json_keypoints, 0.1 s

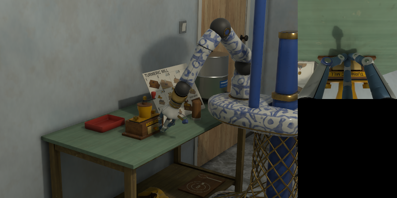R 316 378 43, 45 0 -89, 45 86 23, 1, tips 0 -9 147, 8 5 147, -6 4 148. Base. Camera -855 2074 750, 57 -78 -26, -80 -60 0
{"arm": {"points": [261.3, 378.0, 149.6, 311.2, 368.9, 40.4, 320.6, 386.9, 45.2], "thumb": [0.0, -8.6, 147.4], "index": [8.3, 4.6, 147.4], "middle": [-6.2, 3.6, 147.9]}, "base": [0.0, 0.0, 0.000]}

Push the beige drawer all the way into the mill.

{"arm": {"points": [270.4, 377.5, 144.3, 320.6, 368.8, 35.2, 329.6, 386.0, 39.8], "thumb": [0.0, -3.6, 144.4], "index": [1.3, 0.6, 143.4], "middle": [1.8, -0.4, 142.9]}, "base": [0.1, 0.0, 0.000]}
